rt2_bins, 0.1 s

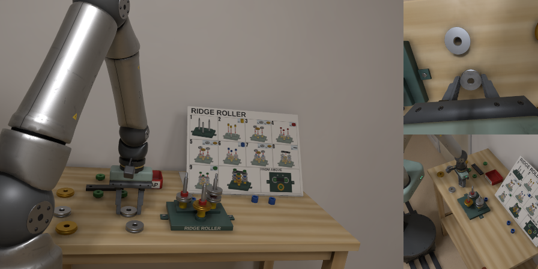R 427 138 854, 0 0 -100, -72 69 0, 45. Base. Camera -213 -494 1319, 81 53 -25, 57 -81 12

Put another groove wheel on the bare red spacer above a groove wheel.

0 129 127 140 128 128 128 176 128 128 128
